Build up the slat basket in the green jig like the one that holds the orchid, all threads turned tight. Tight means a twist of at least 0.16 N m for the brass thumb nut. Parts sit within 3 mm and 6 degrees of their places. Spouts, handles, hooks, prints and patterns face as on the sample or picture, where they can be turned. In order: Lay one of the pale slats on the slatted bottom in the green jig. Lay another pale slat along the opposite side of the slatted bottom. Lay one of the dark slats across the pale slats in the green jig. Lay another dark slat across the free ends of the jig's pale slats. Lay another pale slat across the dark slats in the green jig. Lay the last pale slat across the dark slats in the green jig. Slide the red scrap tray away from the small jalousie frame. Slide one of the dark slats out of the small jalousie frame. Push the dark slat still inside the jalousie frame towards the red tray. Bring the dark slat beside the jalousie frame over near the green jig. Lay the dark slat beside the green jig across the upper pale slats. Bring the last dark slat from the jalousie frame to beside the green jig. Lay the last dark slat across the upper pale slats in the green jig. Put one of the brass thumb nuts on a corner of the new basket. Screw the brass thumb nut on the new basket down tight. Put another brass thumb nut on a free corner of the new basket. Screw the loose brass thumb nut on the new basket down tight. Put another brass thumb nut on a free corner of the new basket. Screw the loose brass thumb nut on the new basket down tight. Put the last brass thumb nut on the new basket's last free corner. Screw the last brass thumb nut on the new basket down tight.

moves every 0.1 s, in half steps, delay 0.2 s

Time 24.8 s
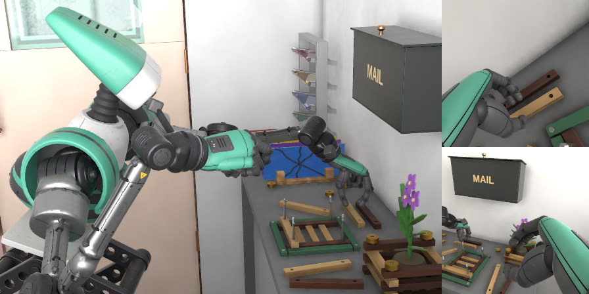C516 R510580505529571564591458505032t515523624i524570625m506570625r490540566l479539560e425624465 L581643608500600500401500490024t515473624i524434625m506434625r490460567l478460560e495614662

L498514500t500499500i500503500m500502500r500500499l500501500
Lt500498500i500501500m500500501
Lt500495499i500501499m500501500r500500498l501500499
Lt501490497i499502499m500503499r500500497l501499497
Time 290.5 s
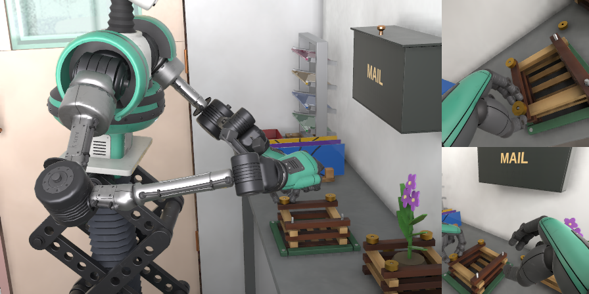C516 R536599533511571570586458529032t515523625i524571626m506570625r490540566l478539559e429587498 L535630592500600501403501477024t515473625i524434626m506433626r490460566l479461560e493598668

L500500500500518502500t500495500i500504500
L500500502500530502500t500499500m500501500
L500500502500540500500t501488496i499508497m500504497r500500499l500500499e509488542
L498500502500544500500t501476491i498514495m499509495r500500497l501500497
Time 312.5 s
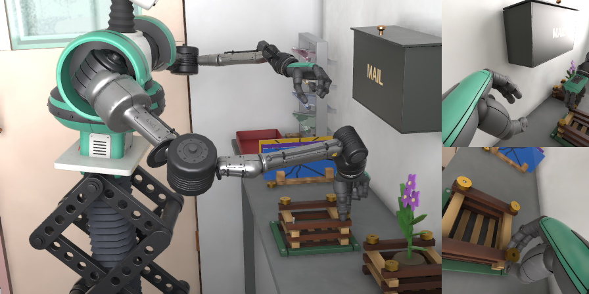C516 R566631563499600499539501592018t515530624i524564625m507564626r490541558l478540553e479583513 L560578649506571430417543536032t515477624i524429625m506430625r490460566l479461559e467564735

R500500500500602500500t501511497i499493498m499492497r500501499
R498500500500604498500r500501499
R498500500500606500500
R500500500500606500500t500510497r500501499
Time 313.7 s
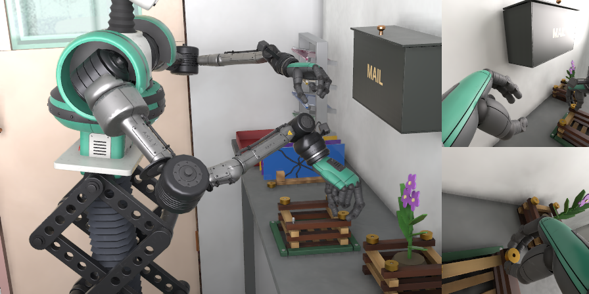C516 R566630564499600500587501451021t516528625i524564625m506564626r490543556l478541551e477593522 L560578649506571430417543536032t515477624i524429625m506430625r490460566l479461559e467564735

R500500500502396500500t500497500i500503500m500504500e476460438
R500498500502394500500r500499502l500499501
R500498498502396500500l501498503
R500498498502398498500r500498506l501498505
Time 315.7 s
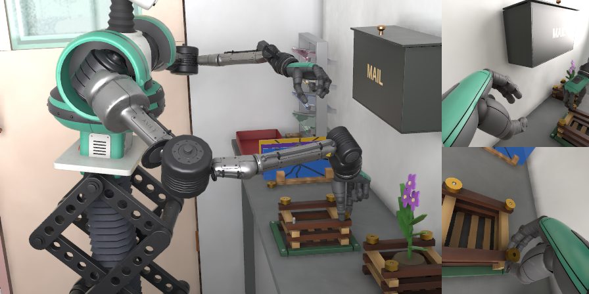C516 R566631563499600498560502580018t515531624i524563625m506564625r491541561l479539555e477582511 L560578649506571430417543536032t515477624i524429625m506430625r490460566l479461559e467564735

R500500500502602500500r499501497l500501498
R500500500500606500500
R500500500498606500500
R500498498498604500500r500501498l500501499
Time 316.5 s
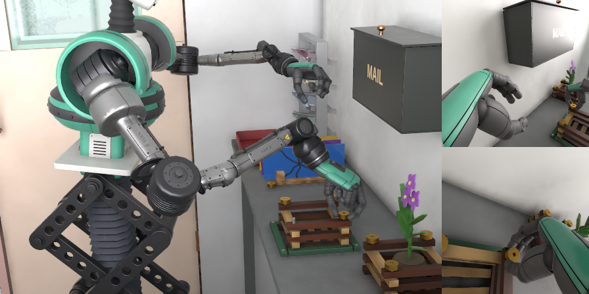C516 R566631564500600501591501458017t516531624i524563625m506564625r490542556l478541552e476595523 L560578649506571430417543536032t515477624i524429625m506430625r490460566l479461559e467564735

R498498500500468502500t499499500i500501500m500502500 L498498498
R498500498500432502500t499499500i500502500m500502500
R500500498500408500500t499498500i500502500m500503500
R500500500500396500500t500496500i500504500m500503500
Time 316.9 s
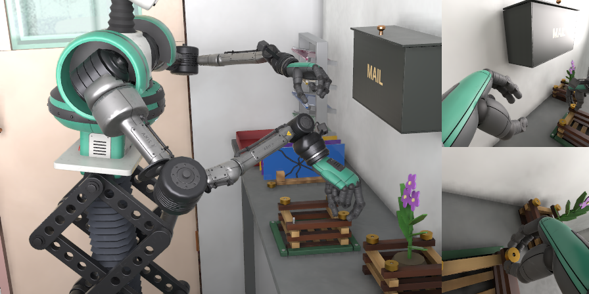C516 R566630564499600499592501460021t516529625i524565626m506566626r490541557l478540553e475594520 L560578649506571430417543536032t515477624i524429625m506430625r490460566l479461559e467564735

R500498502502392500500t500497499
R500498500502394500500i500502500r500500501l501500501
R500498500504396499500t500499500r500499504l500500503
R500496500504396499500
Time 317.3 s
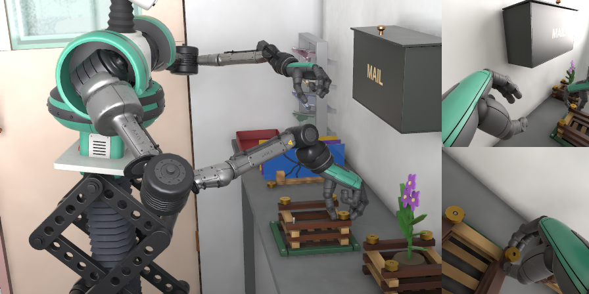C516 R565631563498600498595502531028t515526624i524569626m506569626r490541558l478540553e472587511 L560578648506571430417543536032t515477624i524429625m506430625r490460566l479461559e467564735

R502496498502396498500l500500502
R502496500502396498500t500503500i500496500m500496500r500500505l501499505
R502496502504406501500t500506500i500494500m500494500r500500505
R502496500504422501500i500494500
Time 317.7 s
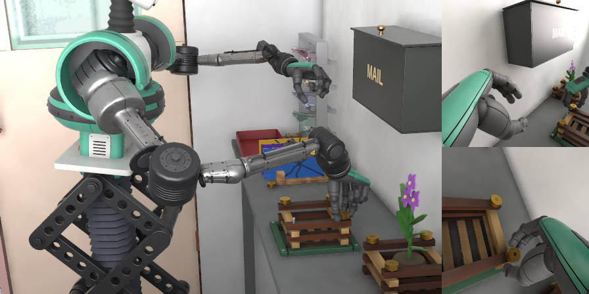C516 R565631563499600498548502588029t515525625i524569626m506569626r490540561l478540556e480583514 L560578648506571430417543536032t515477624i524429625m506430625r490460566l479461559e467564735

R500498500502452498500t500505500i500494500m500494500
Rt500501499i500498499m500498499
Rt500506498i499497499m500497498r500500499l500500499
Rt500511497i499496498m500495497r500500497l501500497
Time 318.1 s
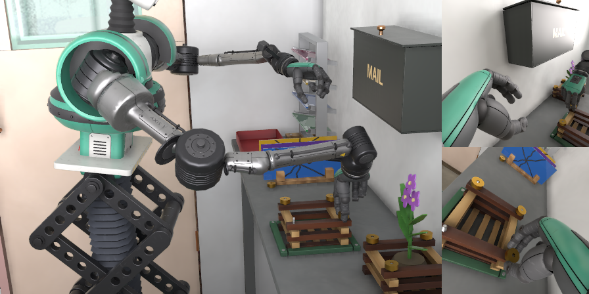C516 R566631563499600500503500600019t516528625i524563626m506563626r490540566l479539560e488580521 L560578649506571430417543536032t515477624i524429625m506430625r490460566l479461559e467564735

R500498498498506500500t500513496i499495498m500494497
R500498498498532500500t501512497r500500497
R500498500500562500500m500493498r500500497l501500497
R500498500500584500500t501509498i499495499m500494498e442512448
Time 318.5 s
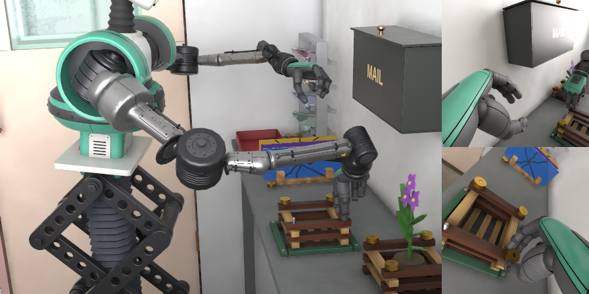C516 R566631563499600499507501600018t515530624i524563625m506564625r490540563l479539557e486581519 L560578648506571430417543536032t515477624i524429625m506430625r490460566l479461559e467564735

R500498498500598500500t501508498i499496499r500500497
R500500500500602500500t501509498i499495499r500500497l500500498
R500500500500602498500t500510497i499494498m500493497l500500498
R500500500500602498500r500501497
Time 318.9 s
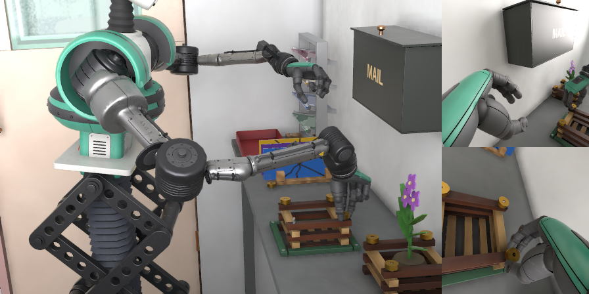C516 R566631563499600499564502576018t516531624i524563625m506564626r490540560l480539555e475583510 L560578648506571430417543536032t515477624i524429625m506430625r490460566l479461559e467564735

R500500500500604500500l500501498
R500498498500606500500t501510497
R500498498500606500500
R498498498500596500500r499501499l500501499
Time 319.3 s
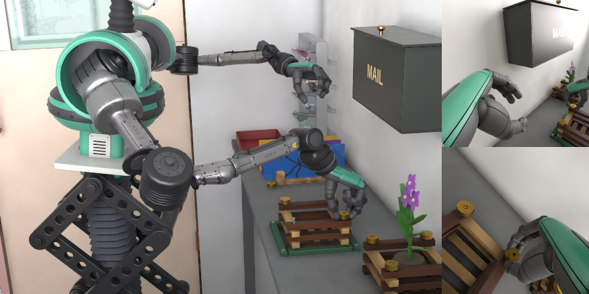C516 R566631563499600500599501512017t515531624i524563625m506564625r491540557l479540552e473588513 L560578648506571430417543536032t515477624i524429625m506430625r490460566l479461559e467564735

R498498498498582500500t500508498i499495499m500495498
R498498500498552500500t500503499i500498499m500498499r500501500
Rt499500500i500501500m500501500r501499501l500499501
R498498500498476500500t500499500m500501500
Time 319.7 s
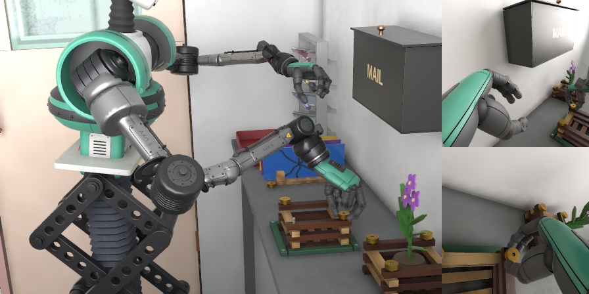C516 R566631564499600500587501450018t516530624i524563625m506564625r490541556l478541551e478594524 L560578649506571430417543536032t515477624i524429625m506430625r490460566l479461559e467564735

R498498500500438500500t500498500i500502500m500502500
R498500500500412500500t500498500i500503500m500502500
R498500500500400500500t499497500i500503500m500504500
R500500500502394500500m500503500e485458446
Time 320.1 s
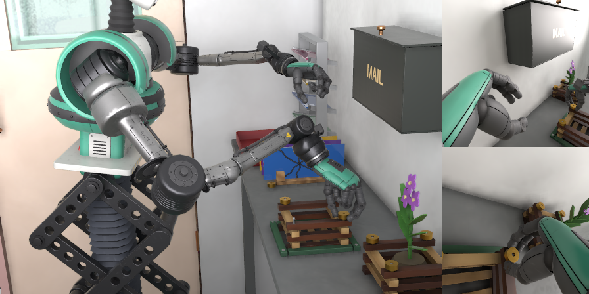C516 R566631563499600499596501472022t516528624i525565625m506566626r491540557l478540552e474591517 L560578648506571430417543536032t515477624i524429625m506430625r490460566l479461559e467564735

R500498500502392500500r499500501l501500501
R500496500502396498500r499500502l501500502
R502496500504398499500t500499500i499501500r499500504l500500503
R502496500504396501500r500499503l500499503
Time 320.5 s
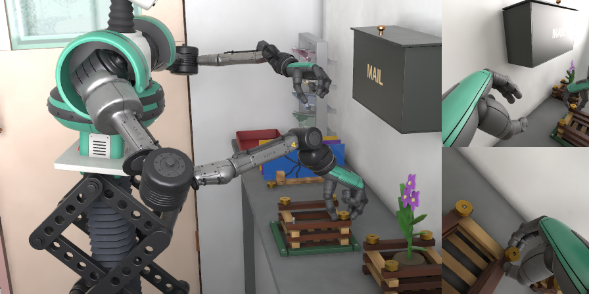C516 R565631563498600498589502546027t515526624i525568625m506569626r491540558l479540553e473583509 L560578648506571430417543536032t515477624i524429625m506430625r490460566l479461559e467564735

R502496500502396500500t500501500i499499500m500498500r500500507l500499506
R502496500502404498500t500505500i500496500m500494500
R500498500502416498500
R500498500502446500500i500496500m500494500
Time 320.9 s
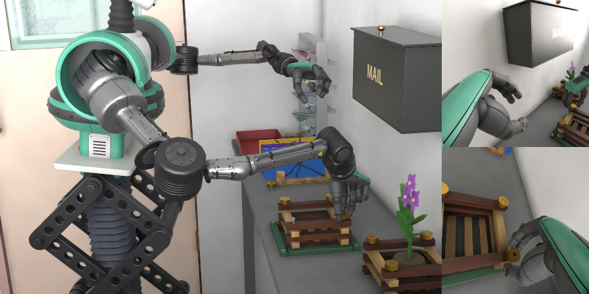C516 R565631563499600499534502594027t515526624i524568625m506568626r490539564l478538558e483580516 L560578648506571430417543536032t515477624i524429625m506430625r490460566l479461559e467564735

R500498500500478500500t499499500i500495500m500499499
hold
Rt499503499i499500500m500497499
R500500498500502500500t500508498i499499499m500494499r500500498l500501498
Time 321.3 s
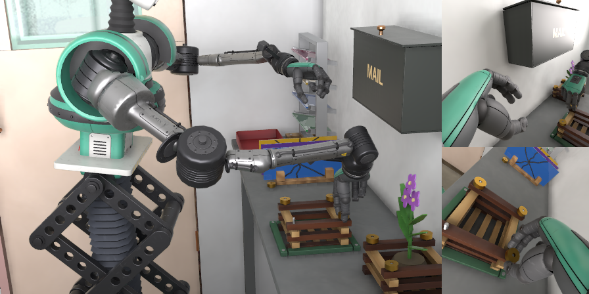C516 R566631563499600500502500600021t516528625i524563626m506564626r490540566l478539560e488579521 L560578649506571430417543536032t515477624i524429625m506430625r490460566l479461559e467564735

R500500498500526500500t500506499m500495499r500500497l501500497
R500500500500556500500t500506499i500497499
R498500498500582500500t500507499i500497499m500495498r500500497l501501497
R498500498500596500500t500508498i500496499m499494498r500500497l501501497
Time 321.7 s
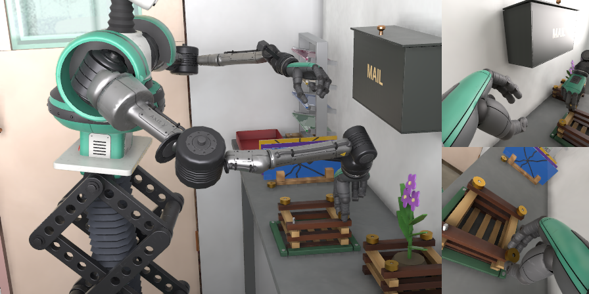C516 R566631563499600499515501599019t515529624i523563625m507564626r490540564l479539558e484580517 L560578649506571430417543536032t515477624i524429625m506430625r490460566l479461559e467564735

R500500500500602500500t500509498i499496499m499493497
R500502500500602500500t501509498i499495499m499492497r500500497l500500498e458520480
R500500500500602498500m500492497l500500498
R500500500500604500500t501510497r500501497l500500498
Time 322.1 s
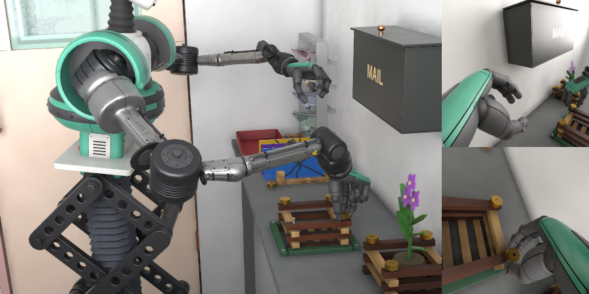C516 R565631563499600499575502566018t515530624i524563625m506564626r490540561l479540555e473584509 L560578648506571430417543536032t515477624i524429625m506430625r490460566l479461559e467564735

R500500500500606500500l500501498
R500500500498606500500
R500500498498598500500r499501498l500501499
R498500498498586500500t500509498
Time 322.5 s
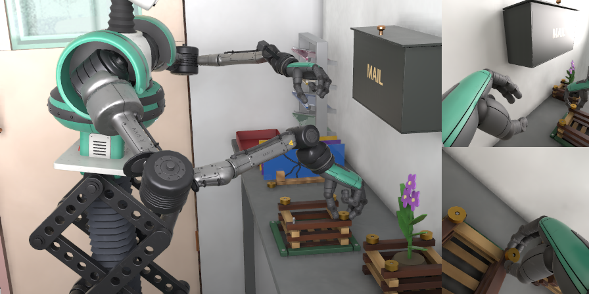C516 R566631564499600500600501497018t515530624i524563625m507564626r490541558l479540552e473591515 L560578648506571430417543536032t515477624i524429625m506430625r490460566l479461559e467564735

R498500500498560500500t500504499i500498499m500497499r500500499
R498500500500528500500t499500500i500501500m500501500r501499501
R498500500500484502500t500499500
R498500498500444502500t500499500i500502500m500502500r500500501
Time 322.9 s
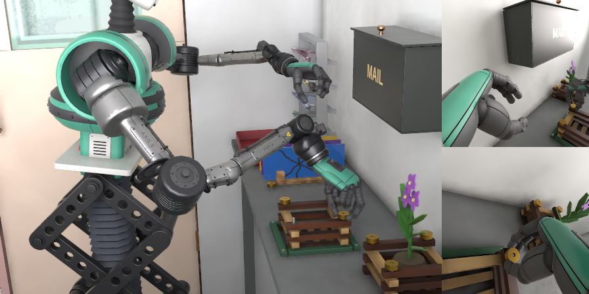C516 R566631564500600500585500447019t516529624i524563625m507564626r490541557l478541552e477595525 L560578649506571430417543536032t515477624i524429625m506430625r490460566l479461559e467564735

R498500498500416500500t500498500i500502500m500502500
R500500500500402500500t500496500i500504500m500504500
R500500502500394500500t500497500
R500498500502392500500l500499501
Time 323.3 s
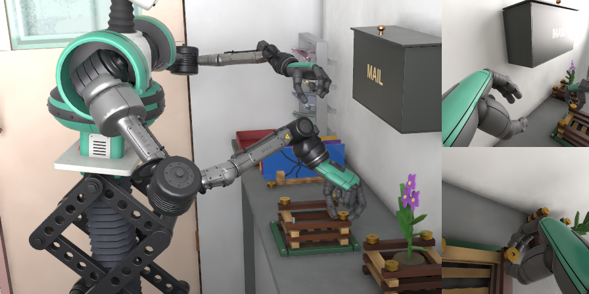C516 R565631563499600499599501486023t516528624i524566625m507566626r491541558l479541552e473591515 L560578648506571430417543536032t515477624i524429625m506430625r490460566l479461559e467564735

R500498500504394501500r500499504
R502496500504398499500t499500500l500499505
R502496500502398498500r500499504
R502496500502396498500t499501500i500499500m500498499r499500505l501499506
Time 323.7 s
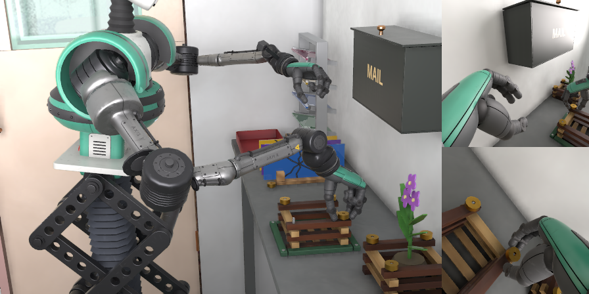C516 R565631563498600498581503559028t516525624i524569625m507569626r491540560l478540553e474584510 L560578648506571430417543536032t515477624i524429625m506430625r490460566l479461559e467564735

R502496500502402498500t500505500i500495500m500494500
R500498500502412500500
R500498500502440500500t500505500i500494500m500495500l500500501
R500498500502472500500t500504500i500494500m500500499
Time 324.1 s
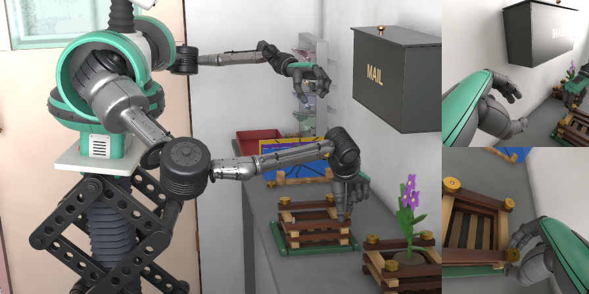C516 R565631563499600499522501598023t515527624i524566626m507566626r490540565l479539559e486581519 L560578648506571430417543536032t515477624i524429625m506430625r490460566l479461559e467564735

Rt500499500i500494500
Rt500504499i499499499m500496499
Rt500509497i499498498m500493498r500501498l500501498
R500500498498520500500t500506498i499500499m500495499r500500497l501500497
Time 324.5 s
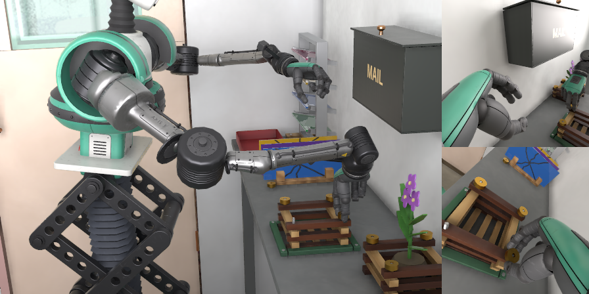C516 R565631563499600500502500600020t515528625i525562626m507565625r490540566l479539559e488580521 L560578648506571430417543536032t515477624i524429625m506430625r490460566l479461559e467564735

R500500498498550500500t501507498i499498499l501500497
R500500498500578500500t501507498i499497499r500500497l501500498
R498500498500594500500t501508498i499496499m499495498r500500497l501500498
R500500498500600498500t500509498i499495499m499494498l501501498
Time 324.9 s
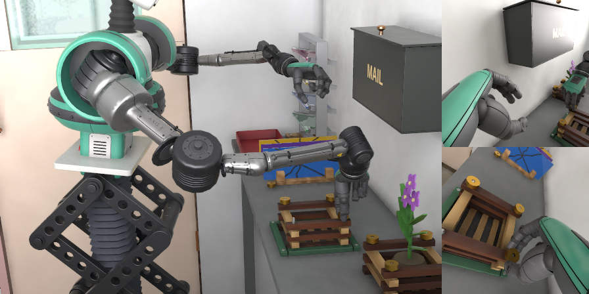C516 R566631563499600499534501594019t516530624i524563625m507564625r490540562l479539556e482582515 L560578649506571430417543536032t515477624i524429625m506430625r490460566l479461559e467564735

R500500500500602498500t500510498m499493498r500501497l500500498
R500500500500602500500i499494499m500493498l500500498
R500500500500604500500t500510497i499494498r500501497l500500498
R500500500500606500500l500501498
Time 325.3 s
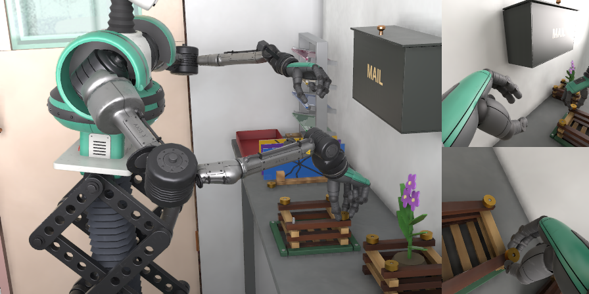C516 R565631563499600499584501555018t516530624i524563625m506564625r490540560l479540554e472585509 L560578649506571430417543536032t515477624i524429625m506430625r490460566l479461559e467564735

R500500500500606500500r500501498
R500500498498600500500e527528554
R498500498498590500500r500501499l500501499
R498498500498566500500t500505499i500497499m500497499
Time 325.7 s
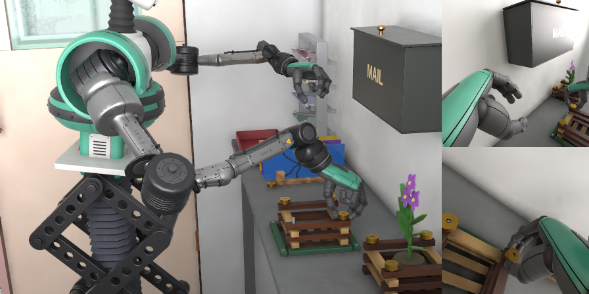C516 R566631563499600500597501474018t516530624i524562625m506563625r490541557l478541552e474592517 L560578648506571430417543536032t515477624i524429625m506430625r490460566l479461559e467564735

R498498500500534502500t499500500i499500500m500501500r500499500l500500501
R498498500500492502500t500499500i500501500m500501500r500499501l500499501
R498500500500452500500t500499500i500502500m500502500
R498500500500422500500t500498500i500502500m500502500
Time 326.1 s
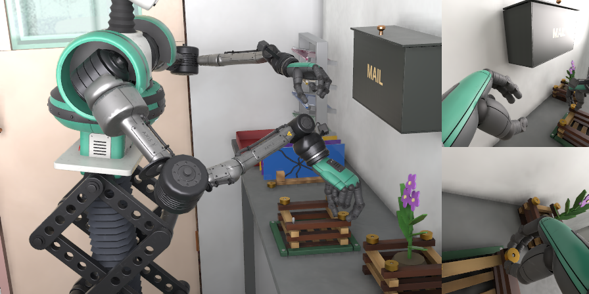C516 R566631564499600500585501447020t515529624i524563625m506565626r490541557l478541552e477594523 L560578649506571430417543536032t515477624i524429625m506430625r490460566l479461559e467564735

R498500500500404500500t499497500i500503500m500503500e472464436
R500498500500394500500t499496500i500503500m500503500
R500498500502392500500t500498500
R500498500502394500500m500502500r500500501
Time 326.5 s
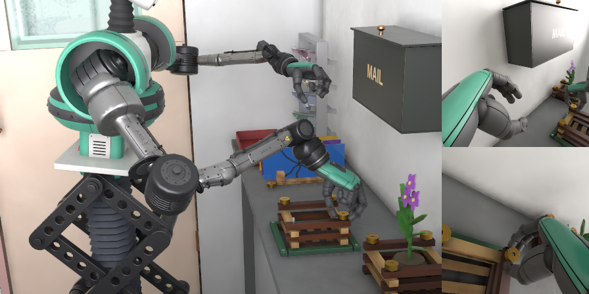C516 R565631563498600498599502512026t515526624i524567625m506568626r490541558l478540552e472587512 L560578648506571430417543536032t515477624i524429625m506430625r490460566l479461559e467564735

R502496500504398499500i500501500m500501500r500499503l500500503
R502496500504398499500r500499506l501500503
R502498500502396498500l501499503
R502498500502400498500t499505500i500495500m500494500r500500506l501499505
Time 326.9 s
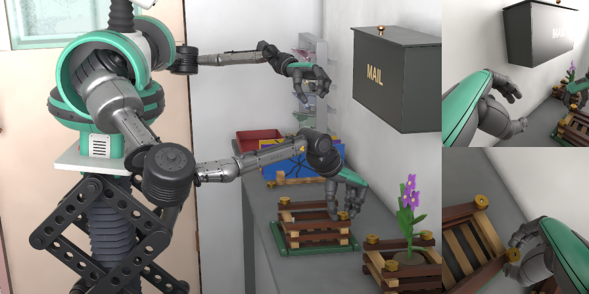C516 R565631563498600498572502570028t516525624i524568625m506569626r490540559l478540554e476582510 L560578648506571430417543536032t515477624i524429625m506430625r490460566l479461559e467564735

R502498500502410500500
R500496500502432500500i500495500m500494500
R500496500502466500500i500495500m500494499
Rt500499500i500497500m500499500
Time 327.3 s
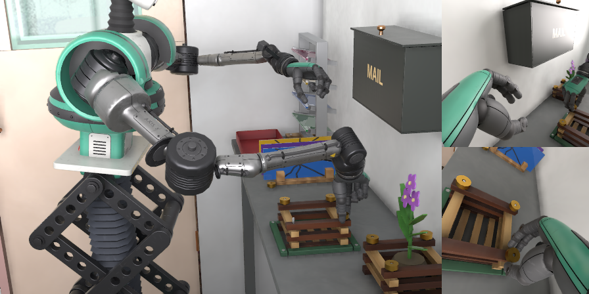C516 R565631563499600499511501599021t515528624i524564625m506564626r490540566l479539559e487579520 L560578648506571430417543536032t515477624i524429625m506430625r490460566l479461559e467564735

Rt500505499i499498499m500497499r500501499
Rt501510497i499497498m500496498r500500497l500500498
R500500498498514500500t501513496i499495498m500494497
R500500498498544500500t501512497r500500497l501500497
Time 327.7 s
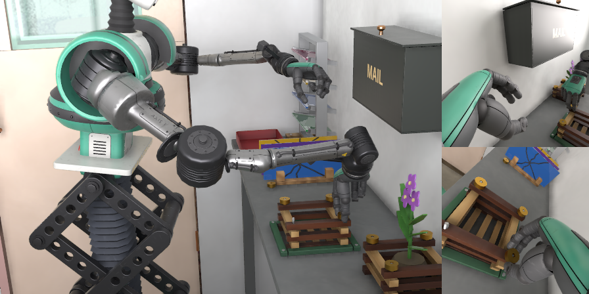C516 R565631563499600500502500600020t515528625i524563626m506563626r490540566l479539559e489579521 L560578648506571430417543536032t515477624i524429625m506430625r490460566l479461559e467564735

R500498500500572500500i499494498m499493497r500500497
R498498500500592498500r500500497l501501497
R500498500500600498500r500500497
R500500500500600500500
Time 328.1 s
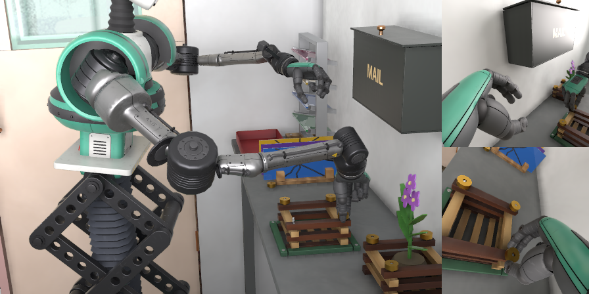C516 R565631563499600499547502588018t515530624i524563625m506563625r490540562l479539556e479582513 L560578648506571430417543536032t515477624i524429625m506430625r490460566l479461559e467564735

R500500500500602500500m500494498r500500497l500500498e467526494
R500500500500604500500
R500498498500606498500
R500498498500606500500r500501498l500501498
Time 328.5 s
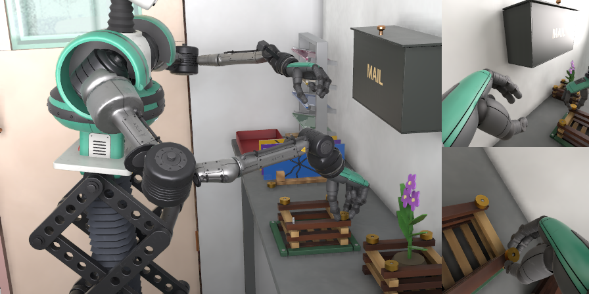C516 R565631563499600499591502542018t515530624i524563625m506563625r491540559l479540554e472586510 L560578648506571430417543536032t515477624i524429625m506430625r490460566l479461559e467564735

R500498498500602500500
R500498500498592500500
R500498500498572500500t500507498i499496499m500496498
R500498500498540500500t500501500i500499500m500499500r500500501l500499501
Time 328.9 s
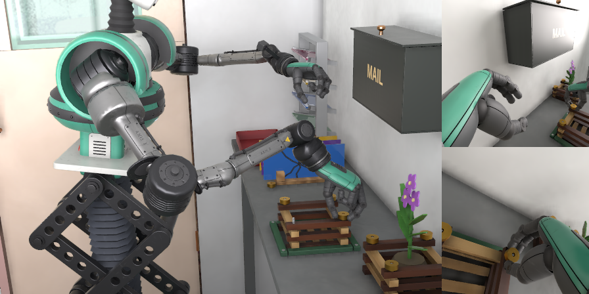C516 R566631563499600501595501469018t515530624i524563625m506562626r491541557l479541552e475594521 L560578648506571430417543536032t515477624i524429625m506430625r490460566l479461559e467564735

R498498500498502500500t500499500i500501500m500501500
R498498500500460500500t500499500i500502500m500502500
R498500500500428500500t500498500i500503500m500502500
R498500500500406500500i500503500m500503500
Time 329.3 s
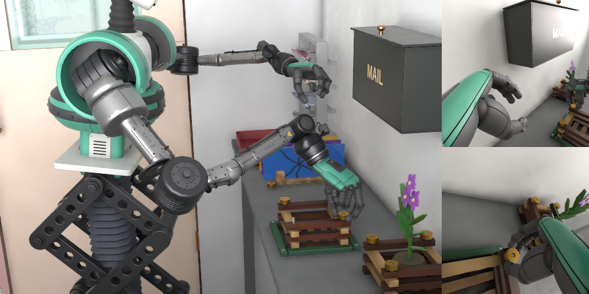C516 R566631563500600500588500452021t515528624i524565625m506564626r491541558l478540552e476594522 L560578648506571430417543536032t515477624i524429625m506430625r490460566l479461559e467564735

R498500502500396500500t500497500i500503500m500503500
R500498502502394500500i500501500m500503500
R500498500502394500500m500502500r500499501l500500501
R502498498502396500500m500502500r500500503l500500503
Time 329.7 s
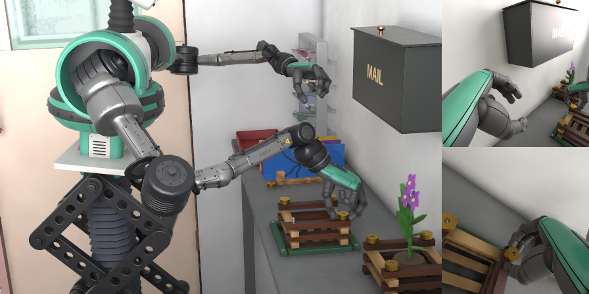C516 R565631563499600499598501517026t515526624i524568625m506567626r491541558l478540552e471588511 L560578648506571430417543536032t515477624i524429625m506430625r490460566l479461559e467564735

R502498498502398500500i500501500r500499504l500499503
R502498500504396501500l500500502
R500498500504398501500t500504500i500496500m500495499r499500506l501499505
R500498500502408498500t500505500m500494499
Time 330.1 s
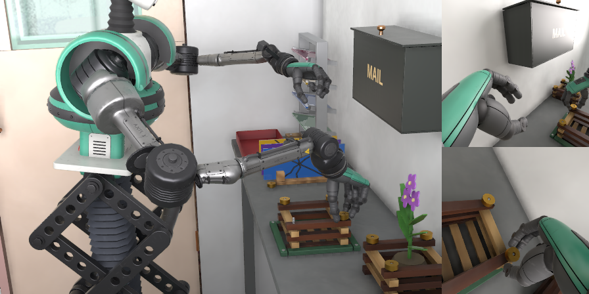C516 R565631563498600498552502586029t515525624i524569625m506569626r491540561l478539555e478583512 L560578648506571430417543536032t515477624i524429625m506430625r490460566l479461559e467564735

R500498500502428498500t500505500m500494500
R500498500500460500500t500505500i500495500m500501500l500500501
Rt500499500i500495500m500502500
Ri500495500
